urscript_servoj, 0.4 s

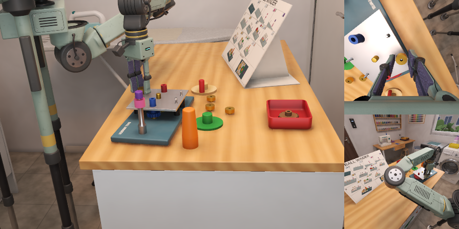R joints -12 112 68 124 59 95 31, 416 -292 78, 0 0 -100, -52 85 0, 33. Torso joints 592. Base. Camera 253 -1427 473, 20 90 -40, 97 -24 -6
servoj([-0.2153, 1.9543, 1.1812, 2.1726, 1.0384, 1.6529, 0.5376])
rq_move(185)
set_torso([0.592])
set_base([0.000, 0.000, 0.0000])

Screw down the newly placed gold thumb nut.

servoj([-0.2183, 1.9597, 1.1850, 2.1695, 1.0321, 1.6478, -0.4274])
